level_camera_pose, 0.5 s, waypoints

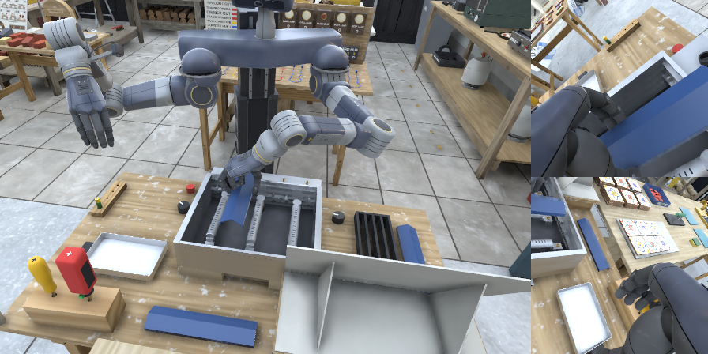R -382 429 715, 0 100 0, 51 0 -86, 63, tips 15 8 125, 21 86 126, 4 85 125, -13 86 122, -27 88 109. L -43 581 703, 0 100 -1, 99 0 -16, 53, tips 15 -12 125, 24 -80 125, 7 -80 125, -10 -42 56, -22 -42 51. Base. Camera 761, 2 61 79, 100 -4 0
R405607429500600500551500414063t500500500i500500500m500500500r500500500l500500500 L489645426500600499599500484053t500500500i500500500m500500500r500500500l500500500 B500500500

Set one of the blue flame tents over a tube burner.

Rr500501500 L522647414500600500599500485039t501481498i499509499m500508499r500500501
